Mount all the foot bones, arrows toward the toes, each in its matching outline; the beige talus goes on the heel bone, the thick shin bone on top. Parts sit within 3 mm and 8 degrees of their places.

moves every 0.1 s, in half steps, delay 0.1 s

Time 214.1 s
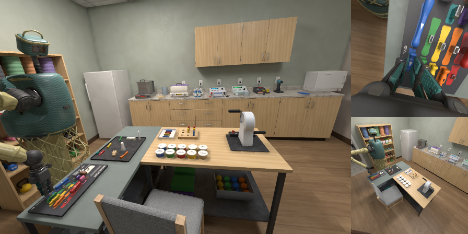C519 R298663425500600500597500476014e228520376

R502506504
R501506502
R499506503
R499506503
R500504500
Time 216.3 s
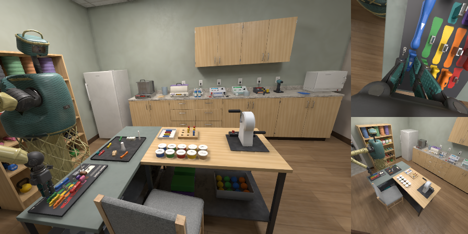C519 R299665426500600500597500476014e226526376

R500500500
R500502500
R500504500
R501506502
R501506502
R500504500
R501504502
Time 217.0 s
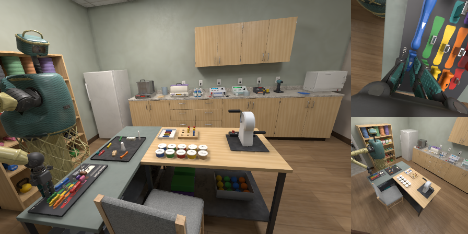C519 R299667426500600500597500476014e225528376

R501504502
R500500500
hold
hold
hold
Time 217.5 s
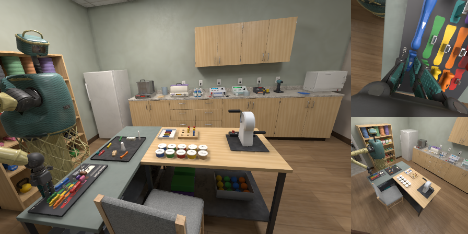C519 R299667426500600501597500476014e225529376

hold
hold
R501500502500500500510
hold
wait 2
R498498501
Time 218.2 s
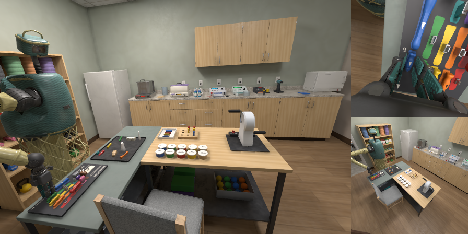C519 R299667426500600501597500476024e224529375

R499484503
R501468502
R506450513499496498500
R511436526498492501500
R518442540498490501500
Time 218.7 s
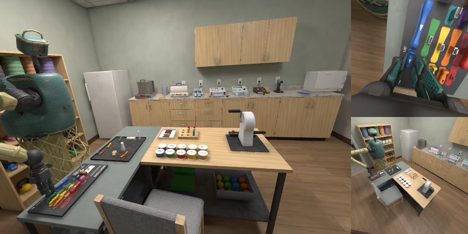C519 R299661427501600500597500477024e229519377

R523462551500488500500e506516499
R523476556501486502500e498546492
R524480553501486502500e533516499
R525486555500486500500e568478507
R526490557502486499500e581470516
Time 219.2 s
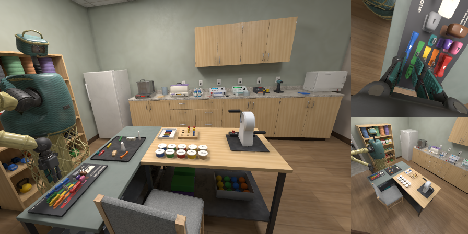C519 R305650439500600500599500488024e234518377

R525490559502486499500e578474518
R531490572500484500500
R539494588500478500500
R545498596502476499500
R544500599502476499535
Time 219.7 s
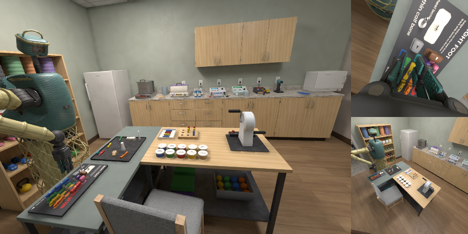C519 R313648458500600499600500505024e264510384

R542500600502474499500
R543498601502474499500
R543498601502474499500
R544498599502474499500
R546498598502476499500
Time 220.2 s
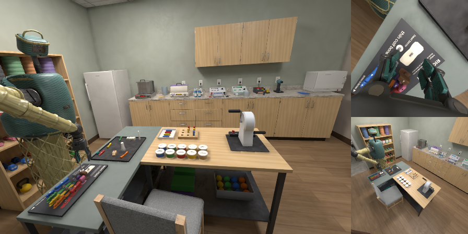C519 R325648485500600499596501529059e300506403

R543498597502476499500
R546500598502474499500
R544500599502474499500
R544498599502476499500
R544498599502476499500
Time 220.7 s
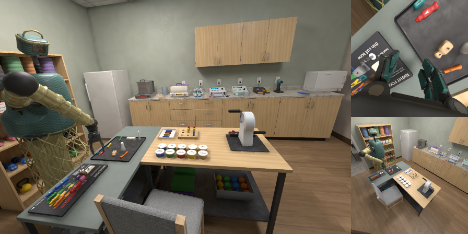C519 R338648512500600500586501551059e325506428

R544498599500474500500
R543500597500474500500
R543500597502474499500
R543498597501476497500
R543498597501476497500
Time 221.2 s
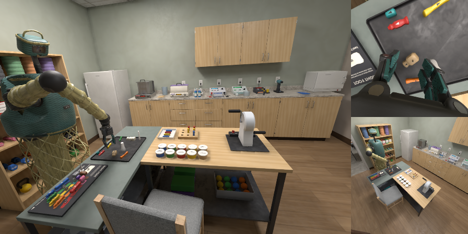C519 R350648540499600500571501570059e341507453

R544500599502474499500
R543500597500474500500
R543500597500476500500
R543502597502476499500
R544504599502476499500
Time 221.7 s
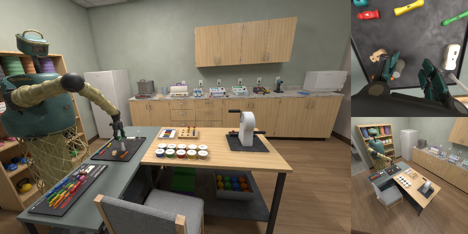C519 R363648567499600499552501585059e350512477

R543510597502476499500
R542516595501476497500
R536522583501478497500
R531528567501482497500
R522532545502488499500
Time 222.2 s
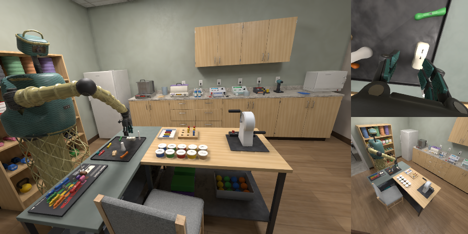C519 R374651593499600500532500595059e355522498

R511528523502494499500
R504520507
R503512501
R500506500499500498500
R499504498
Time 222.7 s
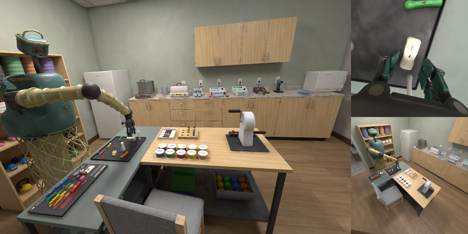C519 R378658599500600500526500597059e356530505

hold
hold
hold
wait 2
R499500498
hold
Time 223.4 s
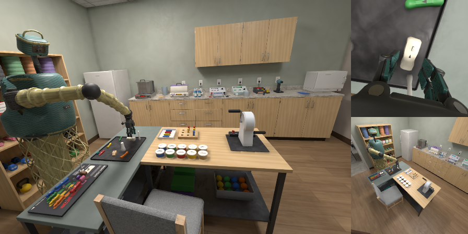C519 R378658599500600500526500597059e356530505

hold
hold
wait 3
R494512501
R489524501
R492534502
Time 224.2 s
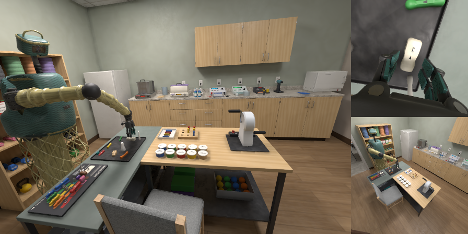C519 R377660599500600500526500597059e356530505

R496540502
R498538501
R500528500
R502518499
R500512500
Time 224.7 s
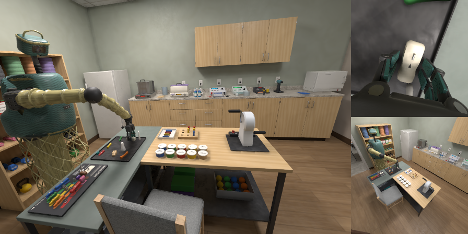C519 R376669599500600500526500597059e356537507

hold
R500500500
hold
R500500500500502500471
R500500500
hold
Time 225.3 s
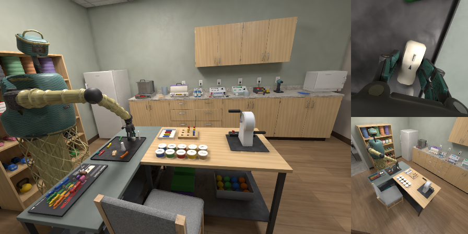C519 R376671599500600500526500596056e356538508

hold
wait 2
R500494500
R500482500
R500472500
R500466500
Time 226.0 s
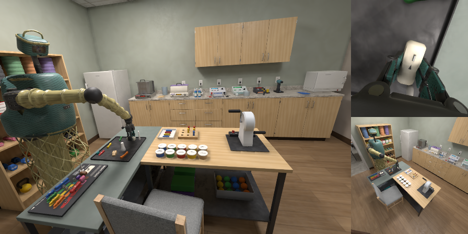C519 R376669599500600500527500596041e356537507

R498466501
R498474501
R500486500
R500494500
hold
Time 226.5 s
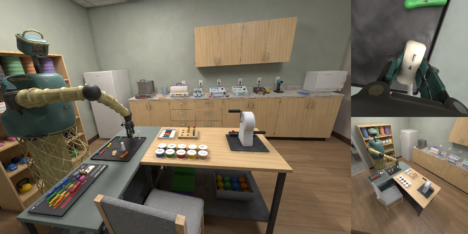C519 R376662599500600500527500596041e356532506

hold
R499482498500498500500
R496464493500496500500
R489448472500488500500
R478442451500480500500
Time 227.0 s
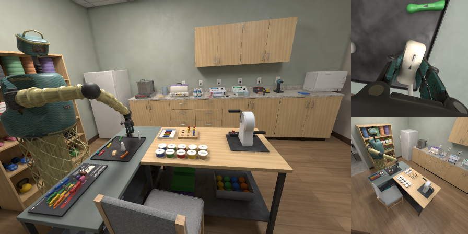C519 R375657598500600500524500597041e356529504

R472448429501472502500
R466462417499466503500
R463476411498464501500
R462486409498462501500
R462492409499462503500
